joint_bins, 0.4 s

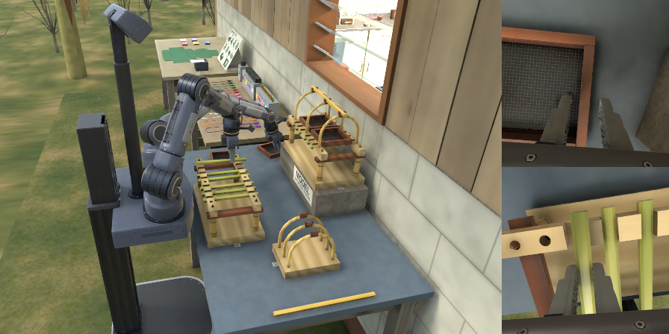R joints -56 48 -14 91 -5 56 52, 375 112 207, 0 0 -100, -6 -100 0, 15. L joints 21 69 -5 39 -15 44 0, 701 451 49, 33 9 -94, 28 -96 1, 28. Torso joints 572. Base. Camera 53 -1481 1093, 22 84 -50, 97 -24 1

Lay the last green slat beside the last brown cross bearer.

128 133 132 128 127 122 123 0 128 128 128 128 128 128 128 65 128 128 128 128
